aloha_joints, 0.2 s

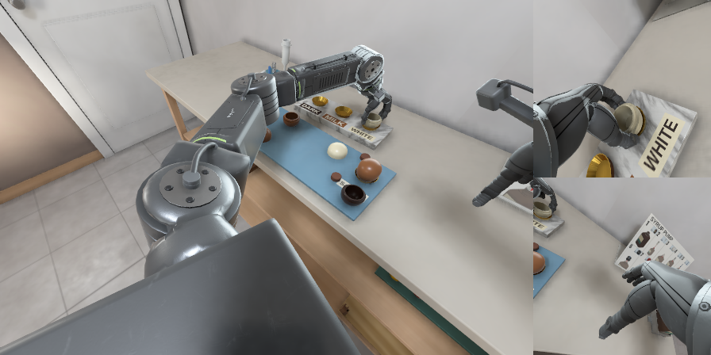R joints 138 5 -112 100 -83 67 -88, 468 74 206, 0 0 -100, 100 0 0, 81, tips 13 -10 103, 18 89 104, 3 90 105, -11 90 102, -24 88 86. L joints 76 55 -69 64 79 -58 0, 654 417 47, 1 0 -100, -99 12 -1, 50, tips 13 -8 105, 20 -70 106, 5 -70 106, -8 -34 51, -18 -33 47. Torso joints 579. Base. Camera 90 70 445, 30 56 -77, 88 -47 0
[1.332, 0.967, -1.200, 1.125, 1.376, -1.010, -0.001, 0.62, 0.013, -0.008, 0.105, 0.020, -0.070, 0.106, 0.005, -0.070, 0.106, -0.008, -0.034, 0.051, -0.018, -0.033, 0.047, 2.403, 0.090, -1.962, 1.754, -1.445, 1.173, -1.540, 1.00, 0.013, -0.010, 0.103, 0.018, 0.089, 0.104, 0.003, 0.090, 0.105, -0.011, 0.090, 0.102, -0.024, 0.088, 0.086, 0.579, 0.000, 0.000, 0.000]

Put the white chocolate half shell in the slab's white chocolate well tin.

[1.330, 0.968, -1.200, 1.124, 1.376, -1.007, -0.003, 0.58, 0.013, -0.009, 0.105, 0.020, -0.070, 0.106, 0.005, -0.069, 0.106, -0.009, -0.034, 0.051, -0.017, -0.033, 0.047, 2.403, 0.090, -1.962, 1.754, -1.444, 1.173, -1.540, 1.00, 0.013, -0.010, 0.103, 0.018, 0.089, 0.104, 0.003, 0.090, 0.105, -0.011, 0.090, 0.102, -0.024, 0.088, 0.086, 0.579, 0.000, 0.000, 0.000]
